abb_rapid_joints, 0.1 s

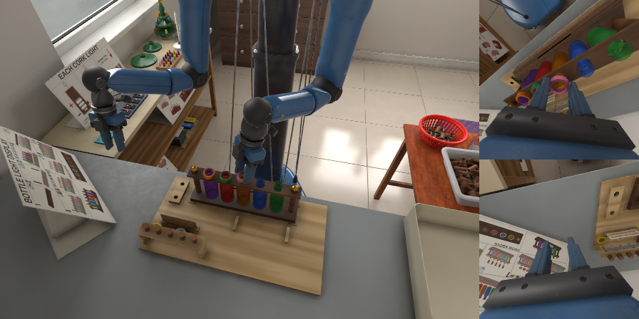R joints 38 1 114 8 -105 -36, 399 -429 197, 21 1 -98, -1 100 0, 33. L joints -33 -2 113 3 -99 -12, 393 3 172, 15 -15 -98, 70 71 0, 38. Torso joints 774. Base. Camera 936 157 855, -65 -20 -74, -26 96 -3
T_ROB_R: MoveAbsJ [38.1,1.0,113.8,7.9,-105.4,-35.7], vmax, fine, tool0;
T_ROB_R: g_MoveTo 33.2;
T_ROB_L: MoveAbsJ [-32.6,-2.2,112.7,2.7,-98.9,-11.5], vmax, fine, tool0;
T_ROB_L: g_MoveTo 37.7;
Set_torso [774.2];
Set_base [0.0,0.0,0.0];

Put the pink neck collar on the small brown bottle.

T_ROB_L: MoveAbsJ [-32.6,-2.6,111.3,2.6,-97.0,-11.6], vmax, fine, tool0;
T_ROB_L: g_MoveTo 0.5;
Set_base [0.0,0.1,0.0];
